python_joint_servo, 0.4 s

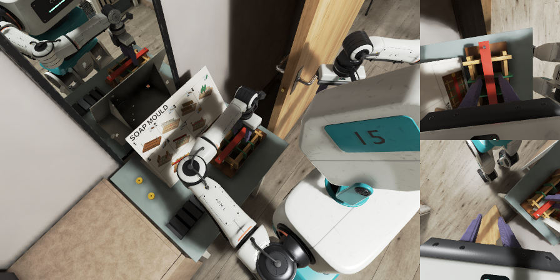R joints 135 71 -104 127 -61 105 -78, 304 -295 1086, 0 0 -100, 70 71 0, 48. L joints 89 5 -87 81 -92 93 -3, 454 -34 932, 0 0 -100, -98 -19 0, 48. Torso joints 355. Base. Camera 114 339 1856, 39 -25 -89, -62 -78 -5
right.servo_j([2.356, 1.244, -1.808, 2.215, -1.059, 1.827, -1.355])
right.gripper.move(0.048)
left.servo_j([1.551, 0.095, -1.511, 1.417, -1.600, 1.627, -0.057])
left.gripper.move(0.048)
torso.move(0.355)
base.move(0.000, 0.000, 0.000)

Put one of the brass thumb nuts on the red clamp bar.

right.servo_j([2.356, 1.242, -1.808, 2.214, -1.058, 1.826, -1.353])
left.servo_j([1.601, 0.142, -1.470, 1.457, -1.552, 1.680, 0.044])
